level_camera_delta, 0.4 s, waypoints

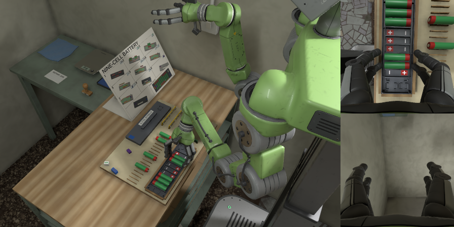R -18 570 1048, -84 18 51, -52 0 -85, 126, tips 18 -74 147, 18 74 147, -18 74 147, -18 -74 147. L 25 1073 700, -22 91 -36, -86 0 52, 71, tips 18 44 147, 18 -44 147, -18 -44 147, -18 43 146. Base. Camera 1120, 0 75 67, 100 0 0

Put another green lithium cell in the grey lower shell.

R500500500 L490477513500500500505t500503500i500497500m500497500r500503500 B500500500
